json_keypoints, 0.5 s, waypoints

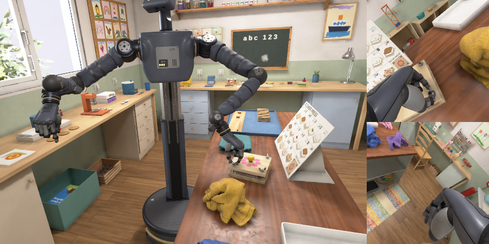R 578 -446 293, 0 0 -100, 100 0 0, 0, tips 21 44 80, 17 48 125, 6 43 74, -10 40 66, -22 39 60. L 467 279 75, 12 -7 -99, -55 -84 0, 7, tips 15 -31 124, 15 -63 125, 6 -44 74, -10 -40 66, -21 -39 60. Base. Camera 1413 5 629, -94 4 -34, 6 100 -5
{"right": {"points": [578.6, -445.6, 413.0, 568.5, -446.1, 293.0, 588.5, -446.1, 293.0], "thumb": [20.8, 44.2, 80.5], "index": [17.2, 48.0, 124.6], "middle": [6.2, 43.4, 74.4], "ring": [-10.2, 40.2, 66.3], "little": [-21.9, 39.0, 59.8]}, "left": {"points": [453.1, 287.7, 193.4, 459.5, 267.6, 74.5, 474.4, 290.5, 74.6], "thumb": [15.0, -31.0, 124.2], "index": [15.2, -63.1, 125.4], "middle": [6.3, -43.6, 74.2], "ring": [-9.9, -40.2, 66.0], "little": [-21.2, -38.9, 59.8]}, "base": [0.0, 0.0, 0.000]}

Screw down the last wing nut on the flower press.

{"right": {"points": [577.9, -444.7, 414.1, 567.8, -445.4, 294.1, 587.8, -445.4, 294.1], "thumb": [20.7, 44.1, 80.4], "index": [16.9, 47.8, 124.7], "middle": [6.1, 43.8, 74.0], "ring": [-10.4, 39.6, 67.0], "little": [-21.8, 39.0, 59.7]}, "left": {"points": [467.4, 273.2, 195.2, 455.0, 278.9, 75.3, 481.4, 276.8, 75.4], "thumb": [14.9, -31.0, 124.2], "index": [15.1, -62.7, 125.3], "middle": [6.2, -43.5, 74.3], "little": [-20.4, -39.0, 60.0]}, "base": [0.0, 0.2, 0.000]}
